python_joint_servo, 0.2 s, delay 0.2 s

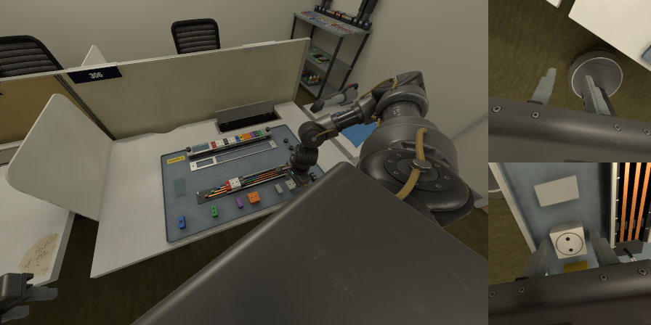R joints 79 74 -123 125 -54 -26 -123, 283 -442 28, 0 0 -100, 97 -25 0, 60. L joints 118 55 -129 139 -68 -1 169, 360 350 207, 0 0 -100, 0 -100 0, 42. Torso joints 739. Base. Head -36 53. Camera 110 -44 687, 49 -36 -80, -59 -81 0
right.servo_j([1.381, 1.296, -2.148, 2.183, -0.941, -0.453, -2.138])
right.gripper.move(0.060)
left.servo_j([2.067, 0.956, -2.256, 2.427, -1.185, -0.013, 2.944])
left.gripper.move(0.042)
torso.move(0.739)
base.move(0.000, 0.000, 0.000)
head.move(-0.631, 0.922)

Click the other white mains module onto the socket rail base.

right.servo_j([1.378, 1.304, -2.147, 2.182, -0.927, -0.452, -2.154])
right.gripper.move(0.020)
